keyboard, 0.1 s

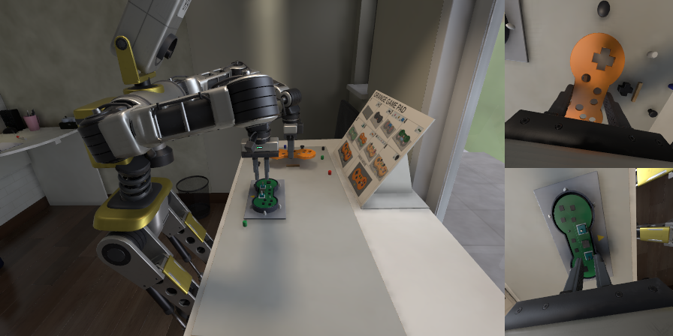R 5 392 761, 0 100 0, -100 0 9, 20. L 125 403 972, 1 100 -1, 18 1 98, 55. Base. Camera 470, -3 43 90, 100 7 0

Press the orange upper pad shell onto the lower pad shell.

R> a3 r4 s17 L> a4 r9 s16 e7 x10
